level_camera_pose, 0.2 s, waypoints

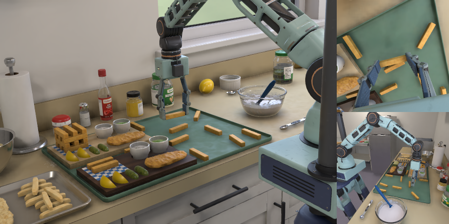R -9 480 1442, -1 100 0, 89 0 45, 74. Base. Camera 541, -2 32 95, 100 6 0
R498620610499600500589500545074 B500500500

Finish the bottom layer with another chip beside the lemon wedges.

R494615602500600500588499547073
